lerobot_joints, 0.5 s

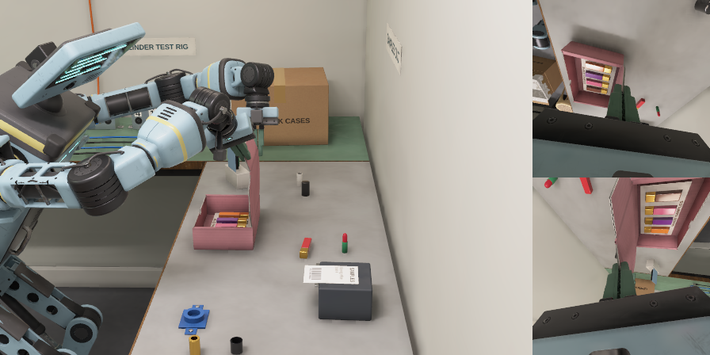R joints 132 32 -75 81 102 -70 -44, 640 -76 243, 30 57 -76, -93 2 -36, 2. L joints 133 22 -82 56 106 -93 -53, 658 137 177, 1 -32 -95, 100 0 1, 2. Torso joints 308. Base. Camera 793 -1712 818, -6 93 -36, 100 5 -2
{"right_j1.pos": 132.0, "right_j2.pos": 31.6, "right_j3.pos": -75.3, "right_j4.pos": 81.2, "right_j5.pos": 102.1, "right_j6.pos": -70.2, "right_j7.pos": -44.2, "right_grip.pos": 2, "left_j1.pos": 132.9, "left_j2.pos": 22.1, "left_j3.pos": -82.5, "left_j4.pos": 56.2, "left_j5.pos": 106.3, "left_j6.pos": -92.6, "left_j7.pos": -52.9, "left_grip.pos": 2, "t1.pos": 308.4, "forward.pos": 0.0, "left.pos": 0.0, "turn_left.pos": 0.0}

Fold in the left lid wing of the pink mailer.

{"right_j1.pos": 124.5, "right_j2.pos": 44.4, "right_j3.pos": -78.2, "right_j4.pos": 112.2, "right_j5.pos": 58.9, "right_j6.pos": -46.6, "right_j7.pos": -29.2, "right_grip.pos": 0, "left_j1.pos": 132.9, "left_j2.pos": 21.7, "left_j3.pos": -82.5, "left_j4.pos": 55.5, "left_j5.pos": 106.4, "left_j6.pos": -93.0, "left_j7.pos": -53.1, "left_grip.pos": 0, "t1.pos": 308.4, "forward.pos": 0.1, "left.pos": -0.1, "turn_left.pos": 0.0}
